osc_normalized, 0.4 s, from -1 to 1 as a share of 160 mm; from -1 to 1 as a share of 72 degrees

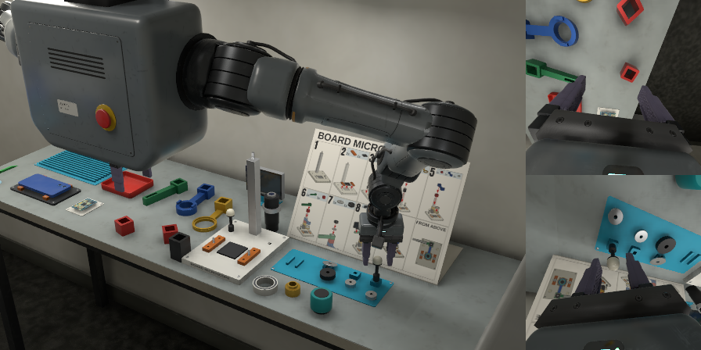R 402 -360 72, 17 10 -98, -50 87 0, 44. L 315 326 139, 0 0 -100, -100 3 0, 94. Base. Camera -789 -844 914, 74 50 -44, 55 -83 -2

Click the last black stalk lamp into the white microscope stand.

[-0.001, -0.002, -0.059, 0.000, 0.000, 0.000, 0.05, 0.000, 0.000, 0.000, 0.000, 0.000, 0.000, -1.00, 0.000, 0.000, 0.000]
